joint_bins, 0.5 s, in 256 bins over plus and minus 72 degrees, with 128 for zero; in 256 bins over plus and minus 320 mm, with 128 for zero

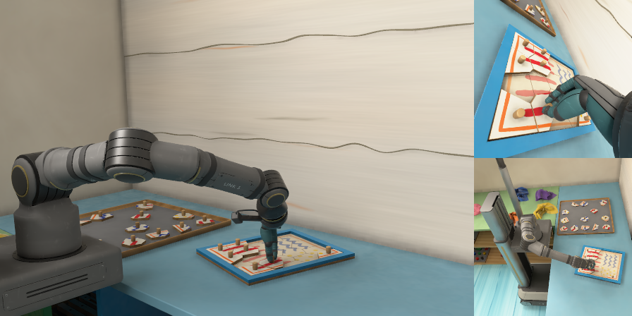R joints 84 74 65 84 -31 47 -70, 482 -244 793, 3 0 -100, 76 65 3, 5, tips 14 30 104, 18 49 105, 3 47 106. Torso joints 499. Base. Camera -424 -1091 1228, 68 71 -16, 72 -69 -3

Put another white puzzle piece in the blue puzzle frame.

128 128 128 128 128 128 128 70 127 121 128 128 131 128 128 133 128 128 128 128 128
